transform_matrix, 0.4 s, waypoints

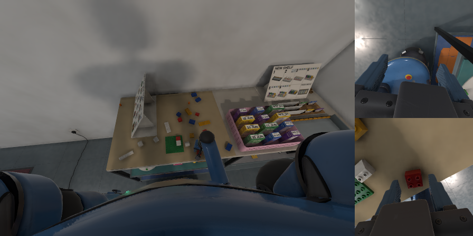R 328 -187 889, 0 0 -100, -40 -92 0, 54. L 120 452 601, 0 0 -100, 98 -18 0, 94. Base. Camera 99 -8 1681, 54 -6 -84, -11 -99 0
right matrix: 0.916 -0.402 -0.001 0.328 -0.402 -0.916 0.003 -0.187 -0.002 -0.002 -1.000 0.889; gripper: 0.054
left matrix: 0.176 0.984 0.000 0.120 0.984 -0.176 -0.001 0.452 -0.001 0.000 -1.000 0.601; gripper: 0.094
base: 0.000 0.000 0.000

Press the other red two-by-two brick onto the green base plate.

right matrix: 0.916 -0.402 0.000 0.328 -0.402 -0.916 0.002 -0.187 -0.001 -0.002 -1.000 0.869
left matrix: 0.176 0.984 -0.001 0.121 0.984 -0.176 -0.001 0.452 -0.001 0.000 -1.000 0.601
